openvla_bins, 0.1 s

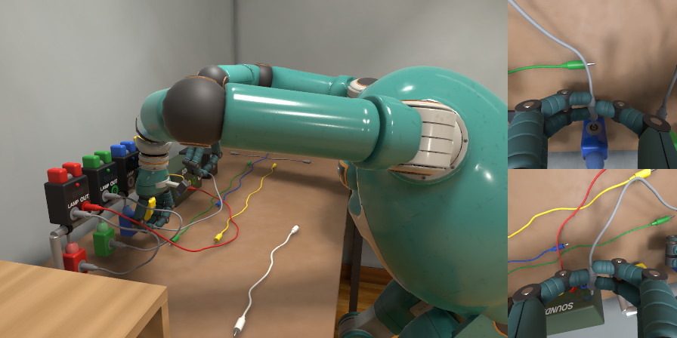R -129 13 1004, -14 92 36, -53 23 -81, 3, tips 0 -11 129, 12 8 130, -12 9 131. L -223 132 879, -10 94 32, -36 27 -90, 3, tips 0 11 130, 12 -9 129, -12 -9 131. Base. Camera 414, 0 -96 -29

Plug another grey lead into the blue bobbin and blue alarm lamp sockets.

128 128 128 128 128 128 0 128 128 128 128 128 128 128 128 128 126 128 128 128 128 128 0 128 128 128 128 128 128 128 128 128 128 128 128
